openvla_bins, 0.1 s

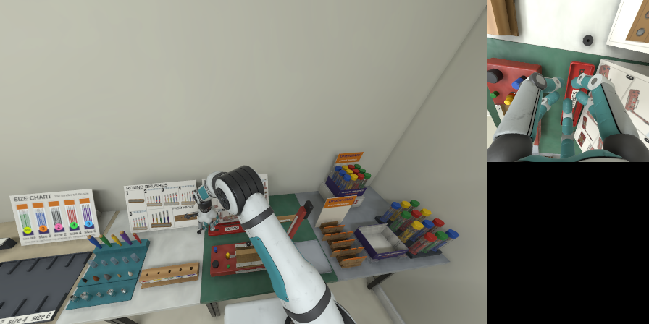R -189 354 909, 1 80 60, 62 -47 63, 29, tips 0 -23 147, 22 -7 147, 13 18 147, -14 18 147, -22 -7 146. Base. Camera 957, 0 -80 -60

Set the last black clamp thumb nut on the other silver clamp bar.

111 125 133 128 101 108 48 128 128 128 128 128 128 128 128 128 128 128 128 128 128 128 128 128 128
